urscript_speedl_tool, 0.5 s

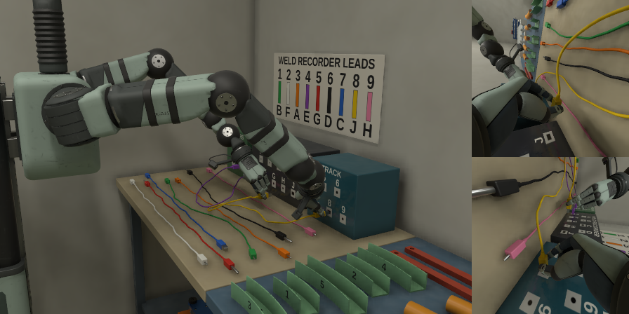R 216 418 1086, 58 76 29, -45 0 89, 4, tips 12 28 104, 13 51 106, 6 38 54, -8 36 48. L 76 411 1210, 42 89 16, -36 0 93, 2, tips 15 -29 104, 13 -50 106, 5 -38 53, -9 -36 47. Base. Camera 466, 0 24 97, 100 0 0

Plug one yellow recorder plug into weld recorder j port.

speedl(in_tool([0.000, 0.000, 0.000, 0.00, 0.00, 0.00]), a=5) # right
rq_move(255) # right
set_thumb([0.000, 0.000, 0.000]) # right
set_index([0.000, -0.002, -0.001]) # right
set_middle([0.000, 0.000, 0.000]) # right
set_ring([0.000, 0.000, 0.000]) # right
speedl(in_tool([-0.097, 0.010, 0.069, -0.06, 0.00, -0.13]), a=5) # left
rq_move(255) # left
set_thumb([-0.003, 0.001, 0.000]) # left
set_index([0.000, 0.000, 0.000]) # left
set_middle([0.000, 0.000, 0.000]) # left
set_ring([0.000, 0.000, 0.000]) # left
set_base([0.000, 0.000, 0.000])
